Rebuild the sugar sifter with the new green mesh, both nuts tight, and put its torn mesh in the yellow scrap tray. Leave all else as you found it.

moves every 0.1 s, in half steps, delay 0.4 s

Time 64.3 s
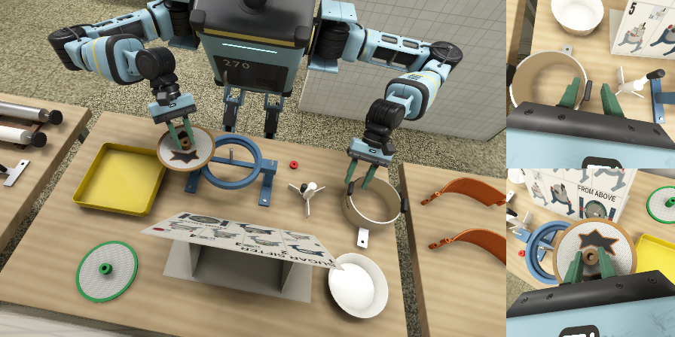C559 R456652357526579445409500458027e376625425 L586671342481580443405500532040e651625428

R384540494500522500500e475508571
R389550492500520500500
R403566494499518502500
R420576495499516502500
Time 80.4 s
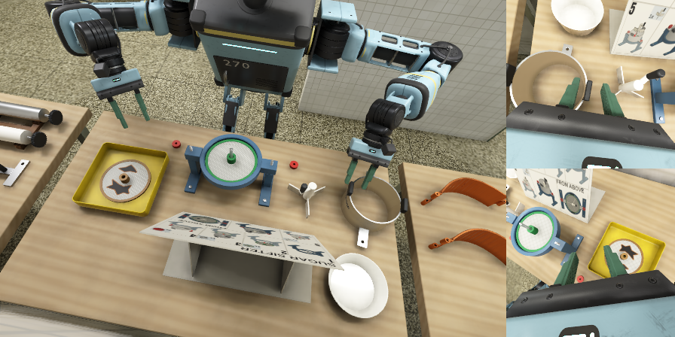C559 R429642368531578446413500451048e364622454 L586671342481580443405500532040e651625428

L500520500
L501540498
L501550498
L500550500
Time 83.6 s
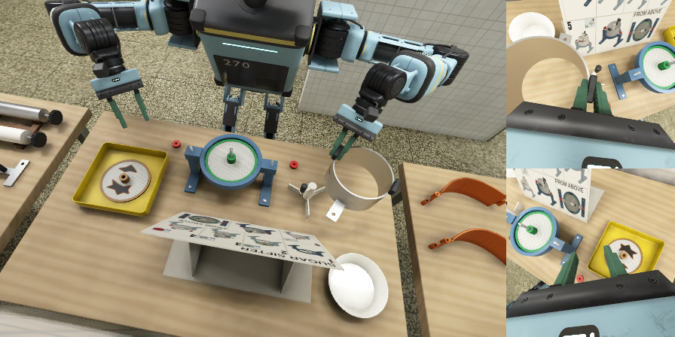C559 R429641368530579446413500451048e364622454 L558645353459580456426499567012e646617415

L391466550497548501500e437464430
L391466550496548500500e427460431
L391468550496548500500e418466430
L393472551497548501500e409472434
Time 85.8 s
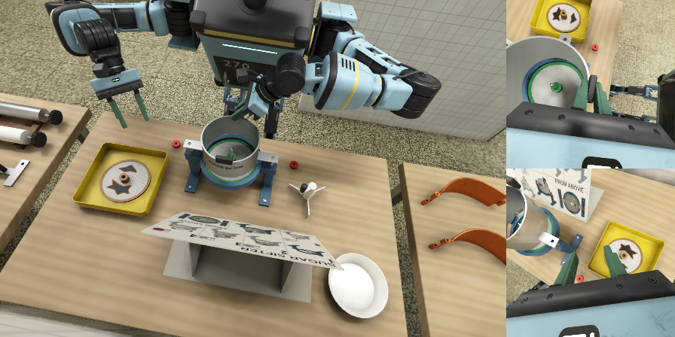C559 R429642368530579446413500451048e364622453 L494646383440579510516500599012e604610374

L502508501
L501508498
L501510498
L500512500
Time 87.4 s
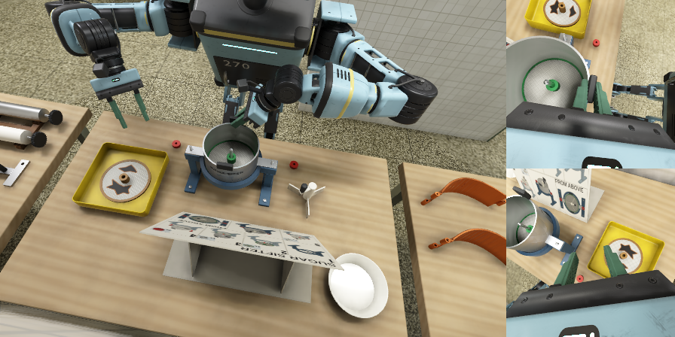C559 R429642368530579446413500451048e364622453 L495654383440579509516501599012e604614374

hold
L500500500500500500528
hold
hold
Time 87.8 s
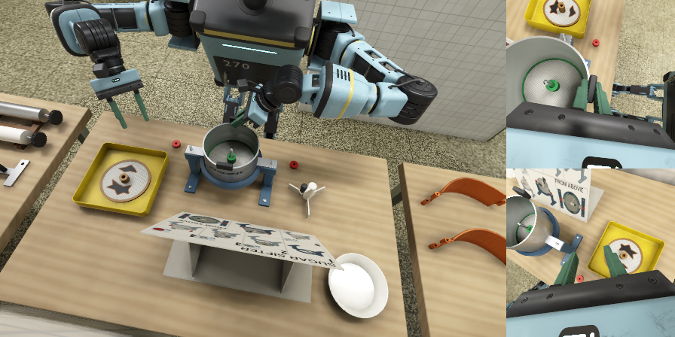C559 R429642368530579446413500451048e364622453 L494654383440579510517500599012e604614374

hold
R500502500500498500503 L500498500
R505516508501482510500 L500482500
R510534518501460524500 L500460500
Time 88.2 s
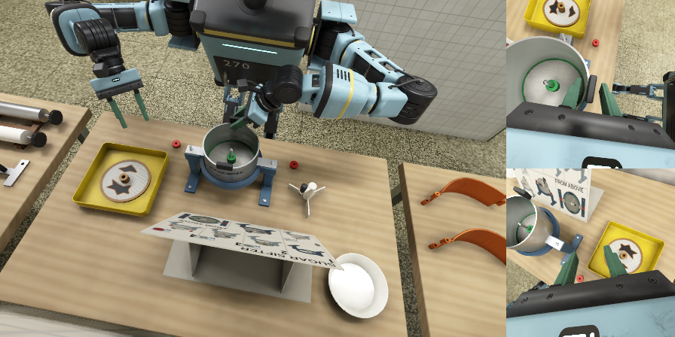C559 R429642368530579446413500451048e364622453 L494654383440579510517500599040e604614374

R516552527501436536500 L510452499503494495500
R518568535501418543500 L525458497506484490510
R521574539500408545500 L555486492513466480500
R522574540500404542500e507510474 L584520486522450469500e541470528
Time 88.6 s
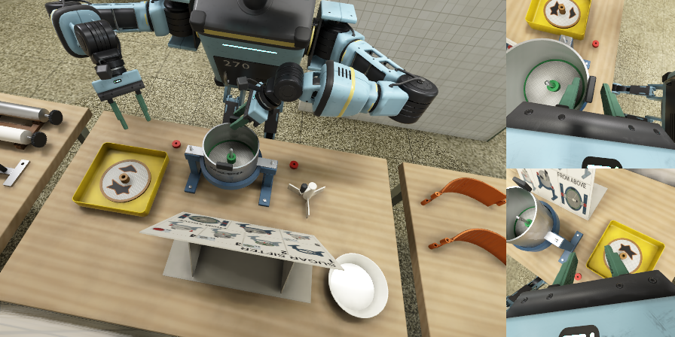C559 R430645370531582451421493439051e364623453 L494650383440579510516500599040e604613374

R521574539501404540500 L601548485525438464500
R519574538500402538500 L607562484523432460500
R517574537502400534500 L606572486520432461500
R516570536503400533500e516516458 L603576486516432463500
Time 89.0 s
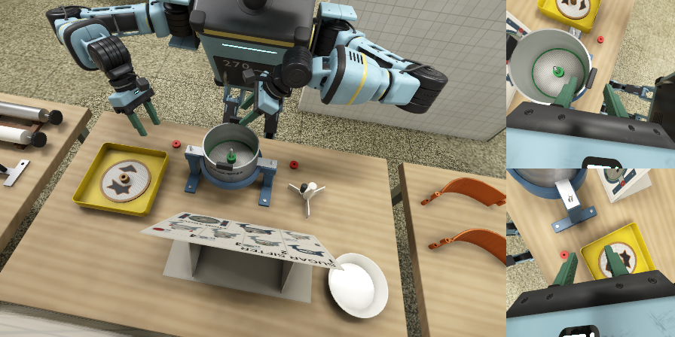C559 R434661378528592471480476405051e365626448 L506647382451587505492490599050e610606378

R516570536504400531500e521516454 L597580485512434465500
R515568533506402528500e521520454 L590586488508440468500
R513558529507418523500 L576592491505448473500e517526506
R509542520506438518500 L564596492504458479500e511532502
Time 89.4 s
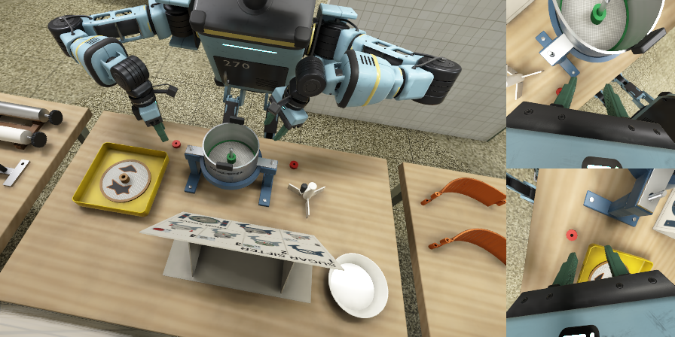C559 R438677386516598489556481419051e368630440 L529662379476597500441485579050e619607384

R506524513504462509500 L541584495502472485500e503528495
R503512507502482504500 L523570498501484491500
R499504502 L507542500
R500500500500498500500 L500518500
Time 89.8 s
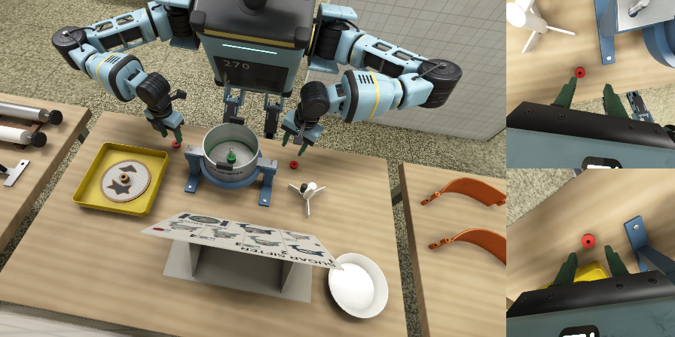C559 R441689392502600499594498467051e373634431 L546681377496600500413497549050e623612386

L500506500
hold
hold
R500516500 L498514499
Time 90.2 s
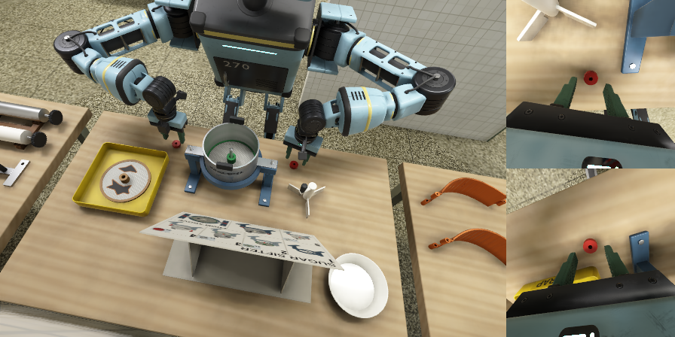C559 R441691393500600500597500475051e373635430 L548692376500600500410500543050e622617385

R499530502 L499530497
R501538503 L499538497
R502536501 L499536497
R502526501 L501526498
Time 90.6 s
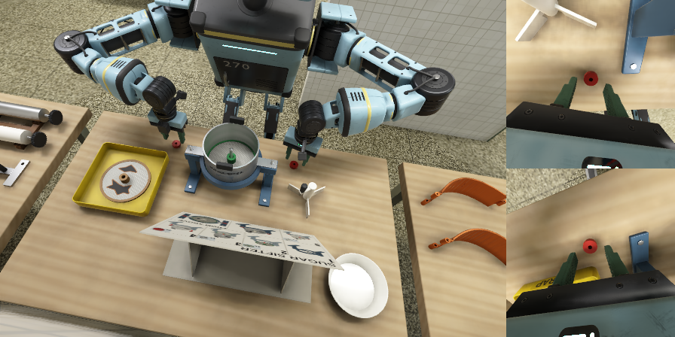C559 R441692393500600500597500475051e373635430 L548693376500600500410500543050e622617384

R500514500 L500512500
L500504500
hold
hold
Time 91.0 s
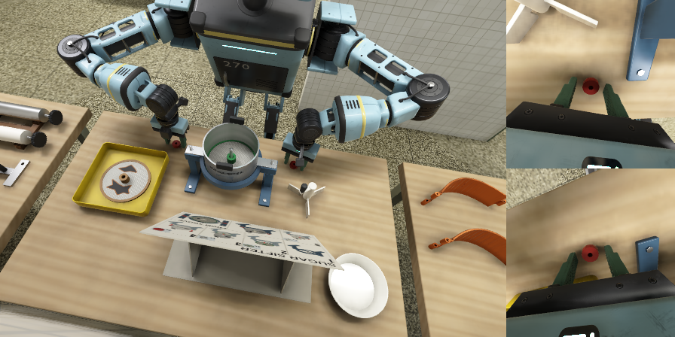C559 R441699393500600500597500475051e374639431 L549700376500600500410500543050e621621383

hold
R500500500500500500469 L500500500500500500470
hold
hold
hold
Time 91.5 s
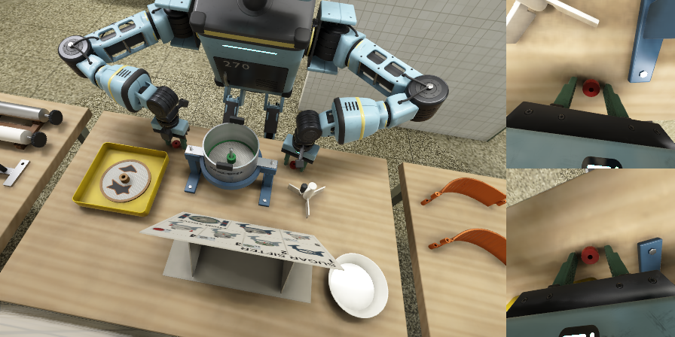C559 R441700393500600500597500475051e374639431 L549701376500600500410500543050e621622383

hold
hold
R502486501 L500488500
R502462501 L500464500
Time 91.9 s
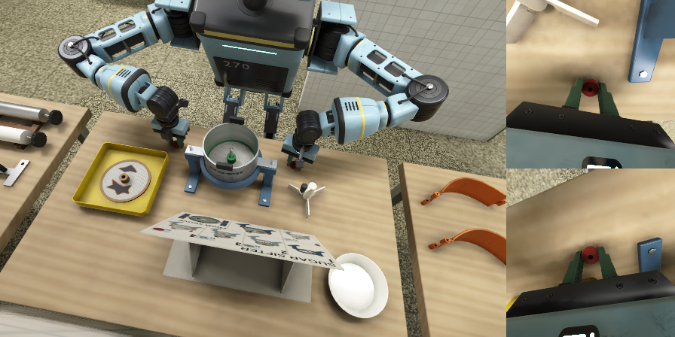C559 R441700393500600500597500475028e374639431 L549701376500600500410500543028e621622383

R504432493500492500500 L498434499500494500500e505462508
R512404481500478500500 L495408497500486500500e505448508
R526392466500460500500 L486392489500468500500
R540398452502440501500 L476392482502444501500
R549408436502422501500e553454427 L465404473502424501500e469446490
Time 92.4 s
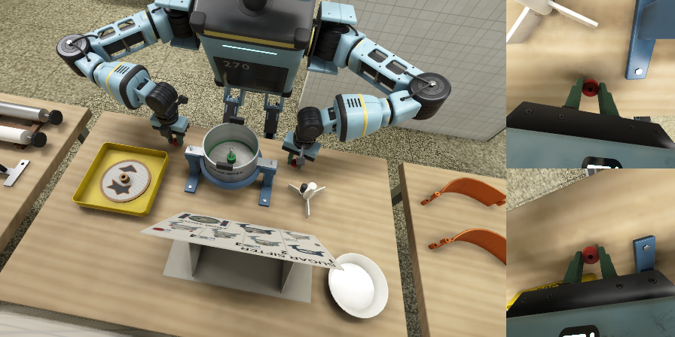C559 R442692393500600500597500477028e374636430 L548693376500600500409500542028e622618384

R556420424500410500500e563456426 L460426470502410501500e457452485
R558434425498410499500 L456446468502402501500e457460483
R553448434500418500500 L456462465502400501500e451466481
R542468448498436499500 L456470465500400500500e452470482
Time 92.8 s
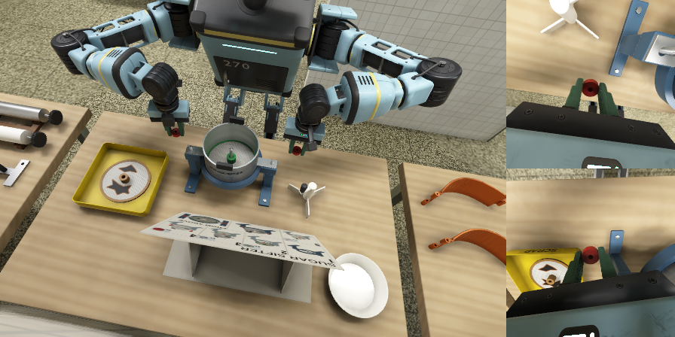C559 R449670383500600500598500520028e381626418 L544671372500600500400500504028e619606384

R525496468498458499500 L455478467500400500500e454476483
R511512486498478499500 L458482469502404501500e454474488
R503512495 L460486470499412502500
R501506498 L470496477499430502500
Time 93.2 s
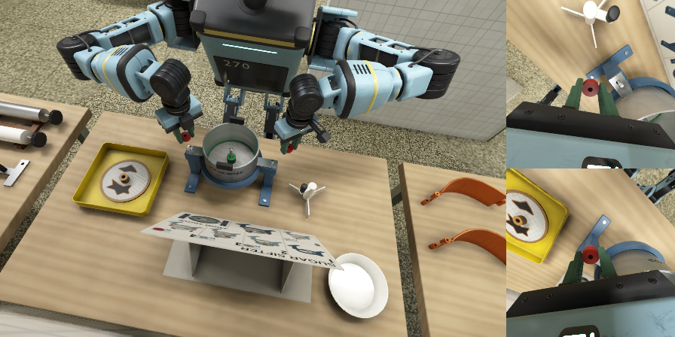C559 R461658369500600500570500572028e394620405 L534661364500600500424500435028e609598380

L481512486500456500500
L491518492500478500500
L497514498
L500508500
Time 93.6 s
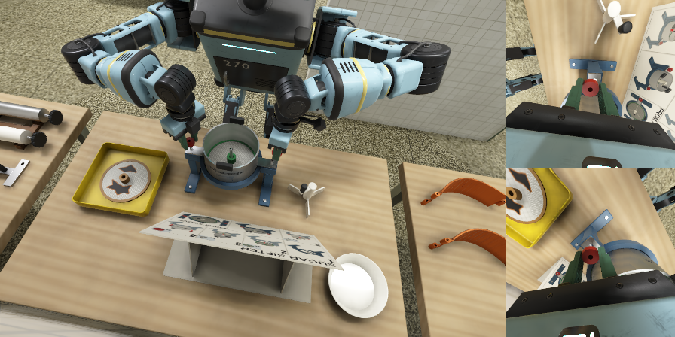C559 R462660367500600500562500578028e396621404 L526658358500600500478500402028e599594378

L500502500500500500500
hold
hold
hold
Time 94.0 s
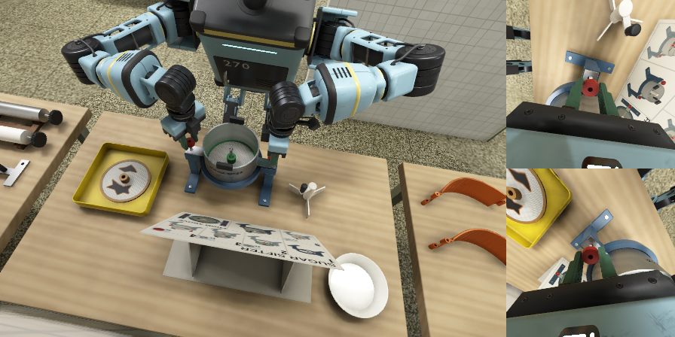C559 R462660367500600500562500578028e396621404 L524661357500600500488500401028e598595377

R500504500 L502502501
R500506500 L503506499
R500510500 L501508498
R500510500 L501510498
R500512500 L500510500
R500512500 L500510500
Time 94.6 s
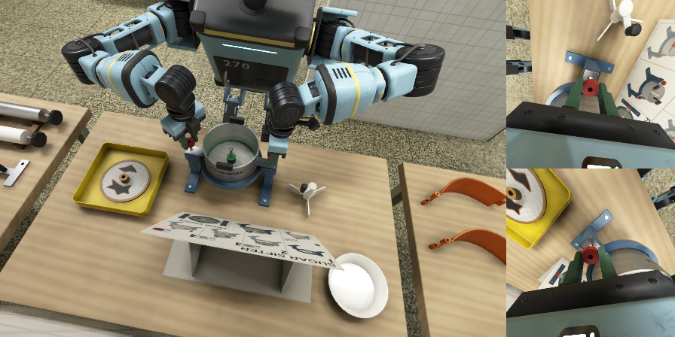C559 R462661367500600500563500578028e396621404 L525662357500600500488500401028e598595377

R500510500 L500512500
R500510500 L500512500
R500510500 L500510500
R500510500 L500510500
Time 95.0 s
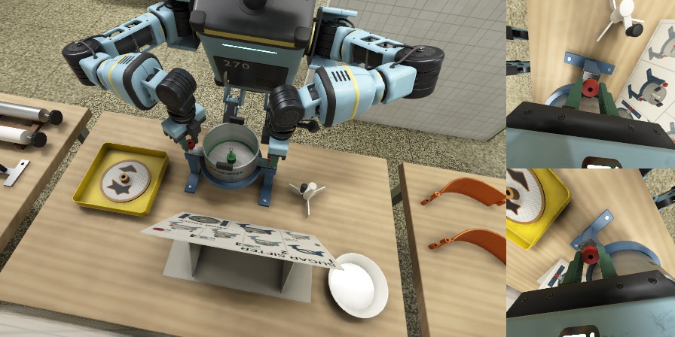C559 R462663367500600500563500578028e396623404 L525664357500600500488500401028e598596376

R500508500 L500508500
hold
R500500500 L500500500
hold
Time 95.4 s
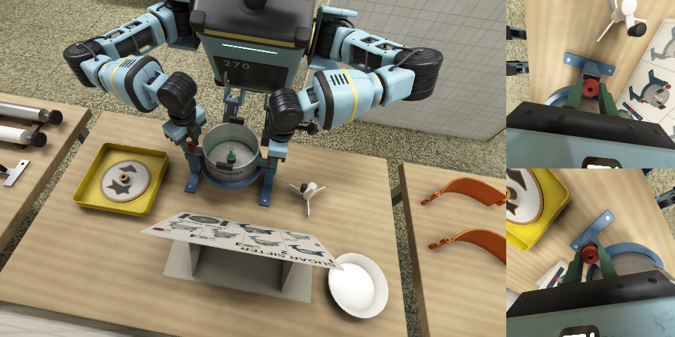C559 R462665367500600500563500578028e395624404 L525666357500600500488500401028e598597376

hold
hold
hold
R500502500500534500500 L499502497500534500500
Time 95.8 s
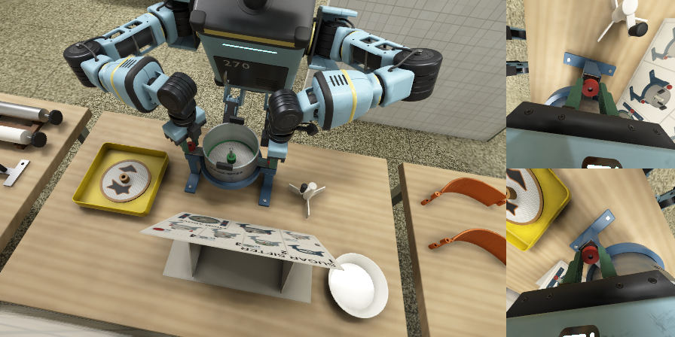C559 R462665367500600500563500578028e395624404 L525666357500600500488500401028e598597376

R500502500500570500500 L499502497499570502500
R500504500502592501500 L498504499497592501500
R500504500502606501500 L497502498498606499500e500512496
R500504500500614500500 L497504498498614499500
R498504499500614500500 L496504500497616501500
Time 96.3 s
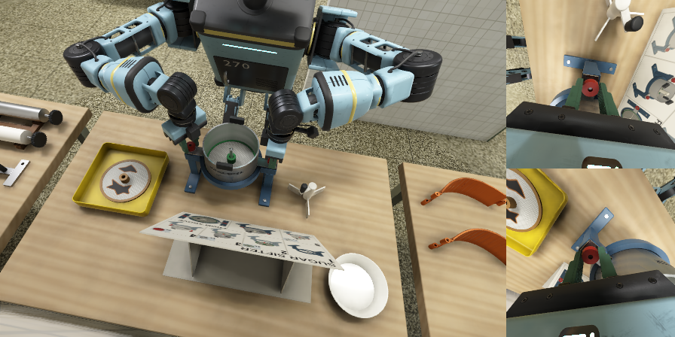C559 R462665367500600500580500560028e395624404 L525666357500600500464500407028e598599375

R500504500502614501500e500492500 L496504500498614499500
R500504500502614501500 L497504501498614499500
R498504499502614501500 L496504502500616500500e499510497
R498504499501614503500 L496504502500616500500
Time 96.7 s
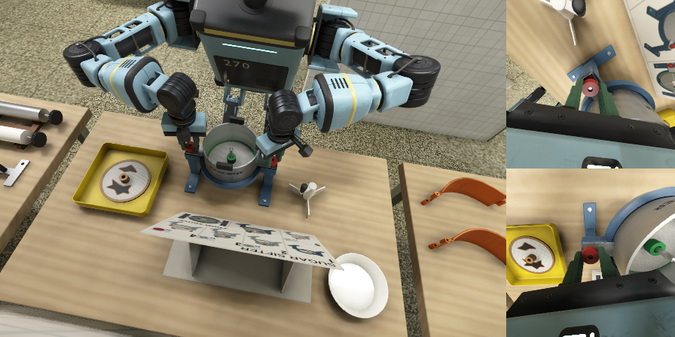C559 R462665367500600500598500482028e395623404 L524666357500600500407500463028e598602374

R498504499501616503500 L496504502498616499500
R498504499502616501500 L498504503498616499500
R500504500502614501500e500492500 L498504503498616499500e502510497
R500504500502614501500 L500504504498614499500
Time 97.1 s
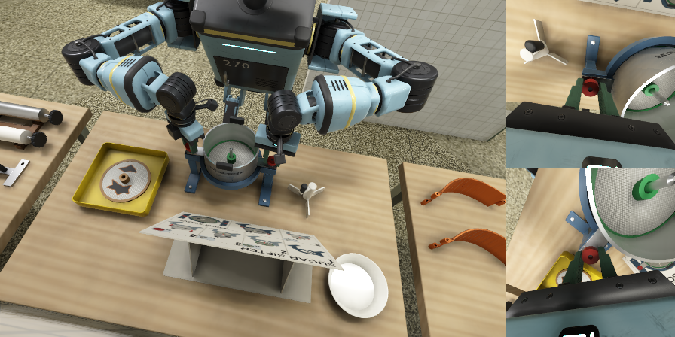C559 R462665367501600500551499414028e395622404 L524666357500600500411500546028e598605374

R500504500502614501500 L500504504498614499500
R500504500502616501500 L500504504498616499500
R500504500502616501500 L501504506498616499500e502510497
R500502500502614501500 L502504504498616499500
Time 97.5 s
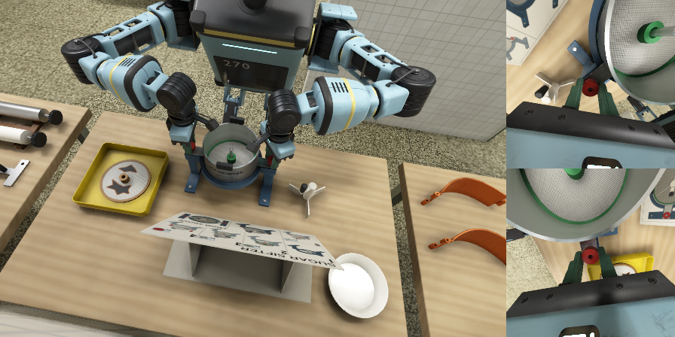C559 R462665367501600500468500405028e395621404 L524666357500600500477500597028e599608373

R500502500502614501500e499488502 L502502504498616499500
R500502500502614501500 L503502502498614499500
R500502500502614501500 L503502502498614499500e504504500
R500502500502616501500 L503502502498616499500
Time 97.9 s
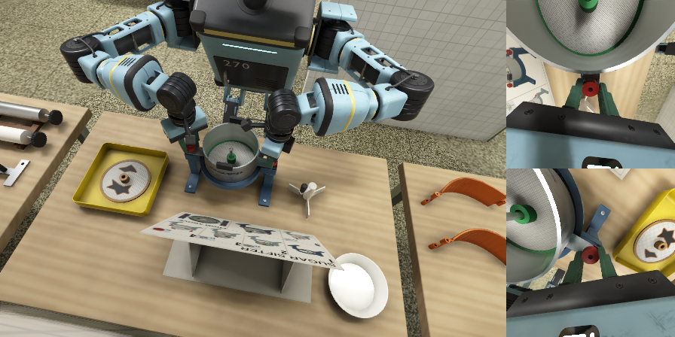C559 R462665367500600500407500463028e395620404 L524666358500600501559500581028e599610372

R500502500502616501500 L504502500497616501500
R500502500502614501500 L504502500498616499500
R500504500502614501500e503490499 L503502499498614499500e503506499
R500502500502612501500 L503502499498612499500
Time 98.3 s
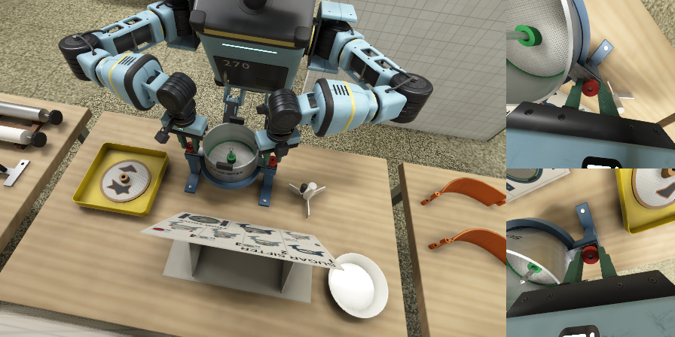C559 R462665367501600499411501546028e395619405 L524666358500600500600500508028e599612372

R500502500502600501500 L503502499498600499500
R500502500502582501500 L501502498498582499500
R500502500502548501500 L501502498498548499500
L501502498498518499500
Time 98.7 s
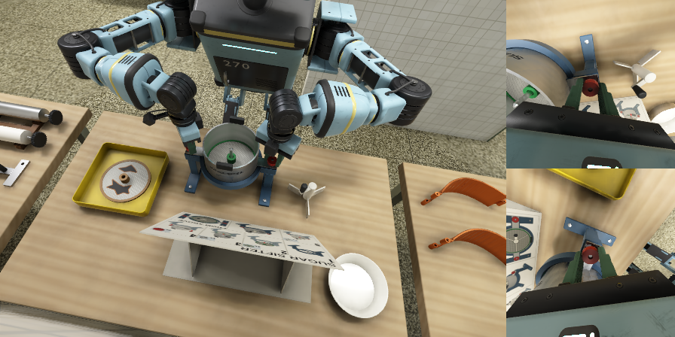C559 R462666367500600499476501597028e395617405 L524667358500600500572501430028e600614372

R500502500502502501500
hold
R500502500502500501511 L501502498498498499511
hold
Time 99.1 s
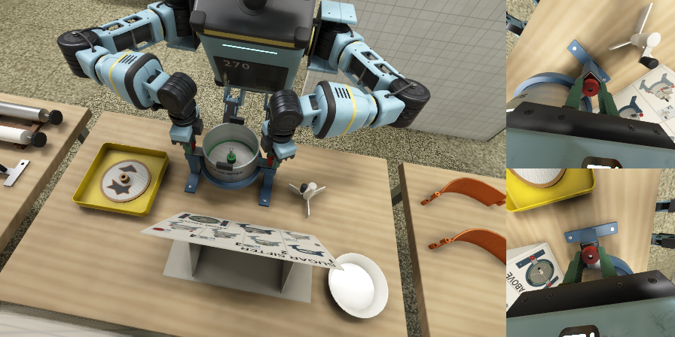C559 R462666367500600499515501599028e395617405 L525667357500600501539501408028e600616372

L500502500
hold
R500500500500494500500 L499500502499496502500
R500498500501466498500 L497498501500468500500e497488501
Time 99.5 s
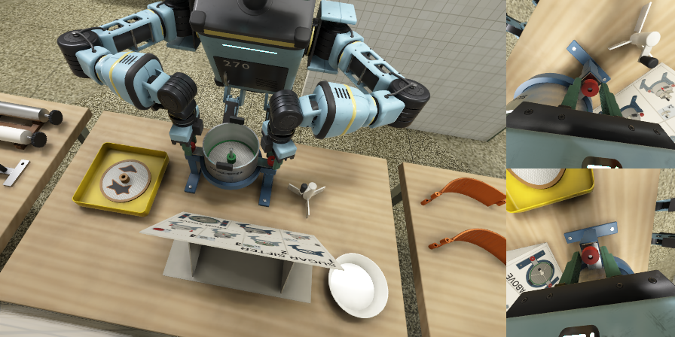C559 R462666367500600499515501599039e395617405 L525667357500600501540500408039e600616372

R500498500501434498500 L496498500500434500500
R498498499500408500500 L497498498500408500500
R498500499500394500500 L500500500502392501500
R500500500500388500500e500502500 L500500500502386501500e502490501
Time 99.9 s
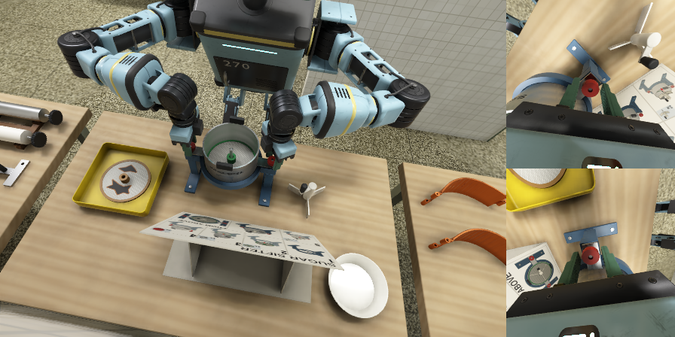C559 R462666367500600500505500600039e395617405 L524667357500600500549500413039e600615372

R500500500500386500500 L500500500502386501500
R500500500501384498500 L500500500500386500500
R500502500501384498500 L500500500500386500500e499486502
R500500500498386499500 L500500500499386502500
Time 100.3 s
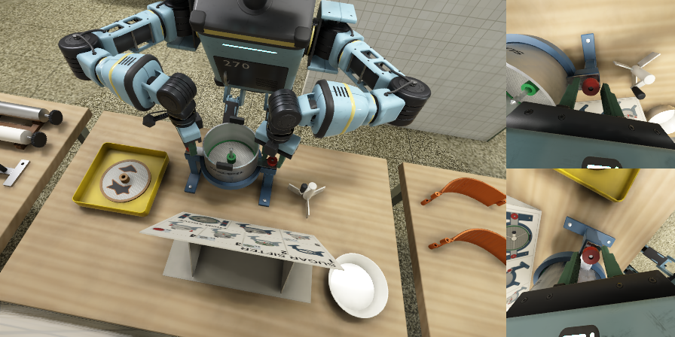C559 R462666367500600500435500576039e395618404 L524667357500600500596500470039e599613372

R500500500498386499500e500502500 L500500500501386503500
R500500500501386498500 L500500500502384501500
R500500500501386498500 L500500500502384501500
R500500500500386500500 L500500500502386501500e501488503
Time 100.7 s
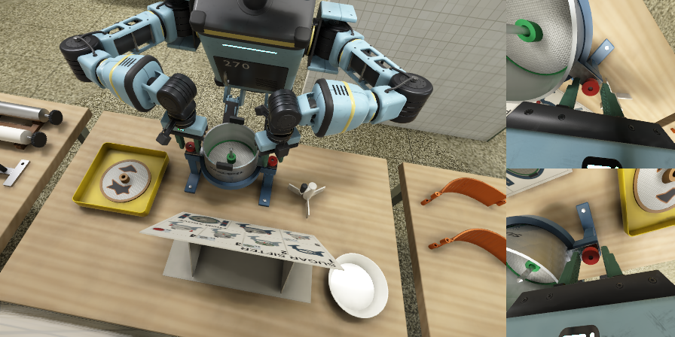C559 R462665367500600500400500500039e395620404 L524667357500600500585500553039e599611372

R500500500500386500500 L500500500500386500500
R502500501500386500500e500500500 L500500500500386500500
R500500500501384498500 L500500500502386501500
R500500500501384498500 L500500500502386501500e498482503
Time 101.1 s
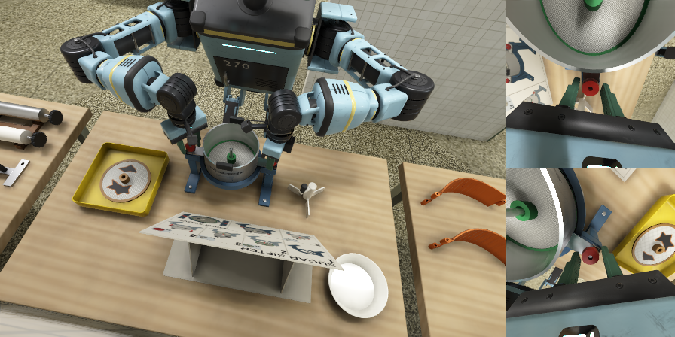C559 R462666367500600500435500424039e395621404 L524667357500600500515500599039e599609373

R500502500501386498500 L500500500500386500500
R500500500498386499500 L500500500499386502500
R500500500500386500500 L500502500502384501500
R500498500500386500500 L500500500502384501500e498486503
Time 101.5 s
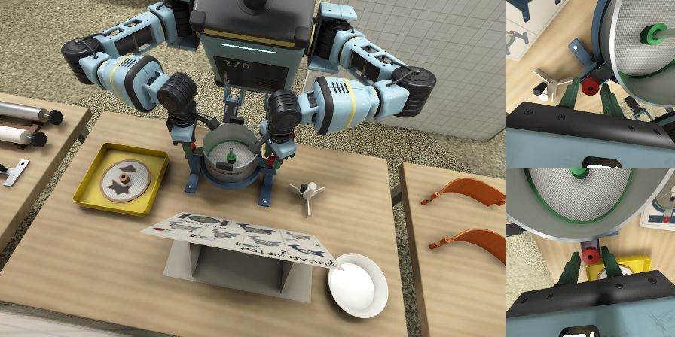C559 R462665367500600500515500401039e395622404 L524667357500600501435500576039e599606373

R500500500501386498500e500498500 L500500500500386500500
R499500502501386498500 L500498500500386500500
R500500500500386500500 L500498500500386500500
R500502500500384500500 L500502500502386501500e497480505
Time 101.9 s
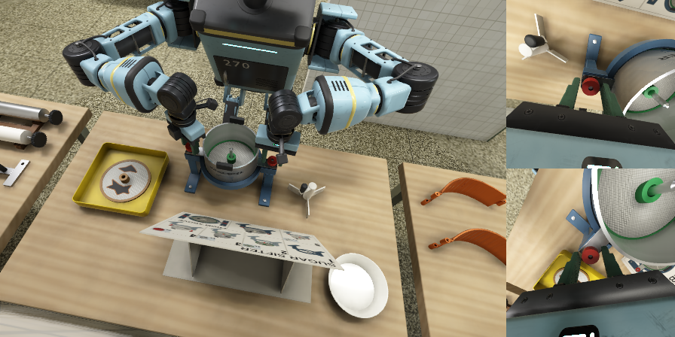C559 R462665367500600500585500447039e395623404 L524667357500600500400500499039e599604374

R500500500500386500500 L500500500502388501500
R500500500500400500500 L500498500502400501500
R500500500500418500481 L500500500500418500481
R500500500500452500500 L500500500500452500500
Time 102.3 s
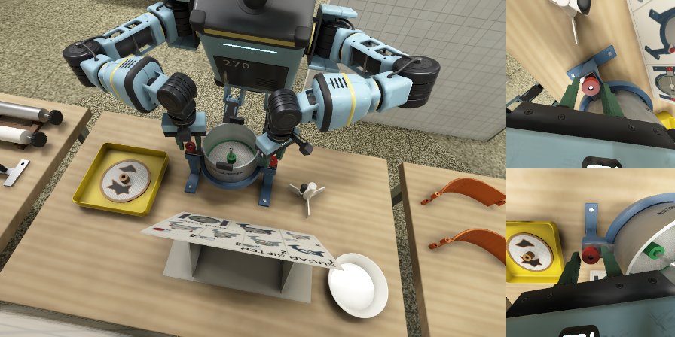C559 R462666367500600500595500530039e395624404 L524667357500600500435500424039e598600375

R500500500 L500500500500484500500
hold
R500500500500506500500 L499500502500506500500
R500500500500534500500 L499500502500534500500
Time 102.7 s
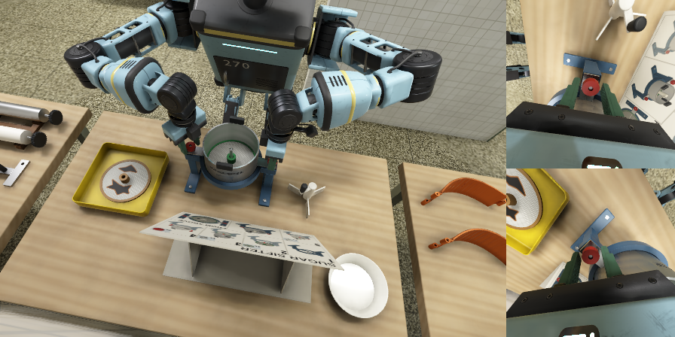C559 R462665367500600500562500578029e396625404 L524667357500600500488500401029e597597375

R500502500500566500500e500494500 L499500502500566500500
R500502500500592500500 L499502502500592500500
R500502500500606500500 L499502502500608500500e504512498
R500502500500612500500 L499502502498614499500
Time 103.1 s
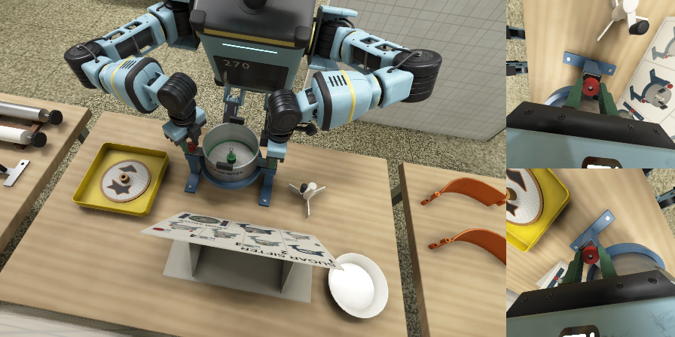C559 R462665367500600500570500572028e396625404 L524667357500600500479500402028e598598375

R500502500499614502500 L499502502498616499500
R500502500501616503500e500492500 L499502502498616499500
R500502500502616501500 L499502502498616499500
R500502500501614503500 L499502502498616499500e502514497
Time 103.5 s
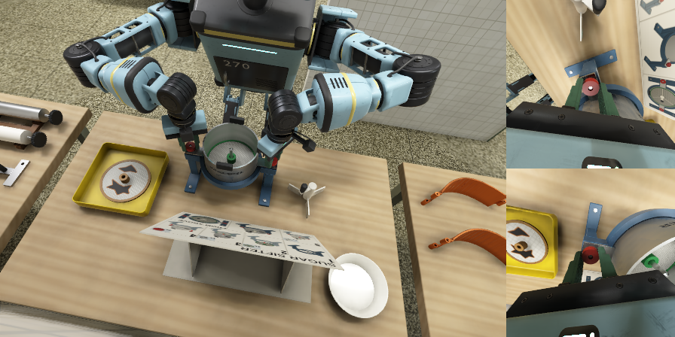C559 R462665367500600500600500504028e395624404 L524667357500600500418500443028e598601375

R500502500501614503500 L499502502498616499500
R500502500502614501500 L499502502498618499500
R500502500502614501500 L499502502498618499500e501508498
R500502500502614501500 L500502500498616499500
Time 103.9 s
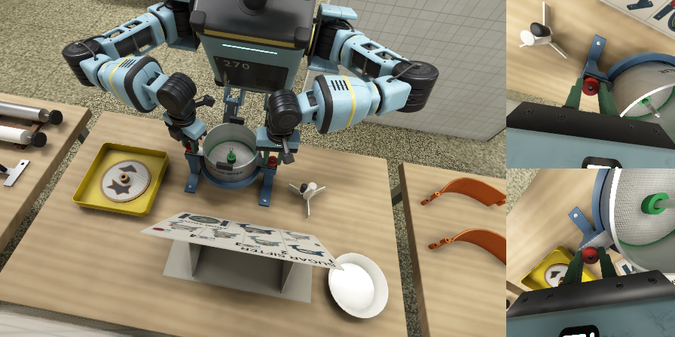C559 R462666367500600500568499427028e395623404 L524667357500600500403500524028e599605374

R500502500502614501500e500490500 L500502500498616499500
R500502500502616501500 L500502500498616499500
R500502500502616501500 L500502500497616498500e498508499
R500502500502614501500 L500502500497616498500
